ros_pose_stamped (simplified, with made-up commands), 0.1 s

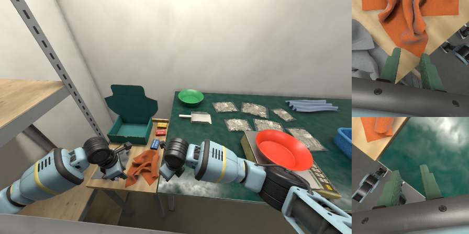R 396 49 87, 8 12 -99, 81 -59 -1, 32. L 387 267 75, 8 -14 -99, -84 -55 1, 32. Base. Head 5 42. Camera 146 7 657, 74 6 -67, 9 -100 0
right_pose: {position: {x: 0.3957, y: 0.0494, z: 0.0875}, orientation: {x: -0.890, y: -0.450, z: -0.063, w: 0.035}}
right_gripper: {position: 0.0322}
left_pose: {position: {x: 0.3874, y: 0.2673, z: 0.0749}, orientation: {x: 0.877, y: -0.473, z: 0.069, w: 0.043}}
left_gripper: {position: 0.0323}
base: {forward: 0.0000, left: 0.0000, turn_left: 0.000}
head: {pan: 0.086, tilt: 0.734}

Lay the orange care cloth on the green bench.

right_pose: {position: {x: 0.3925, y: 0.0735, z: 0.0831}, orientation: {x: -0.871, y: -0.484, z: -0.070, w: 0.040}}
right_gripper: {position: 0.0297}
left_pose: {position: {x: 0.3823, y: 0.2765, z: 0.0742}, orientation: {x: 0.857, y: -0.507, z: 0.077, w: 0.043}}
left_gripper: {position: 0.0303}
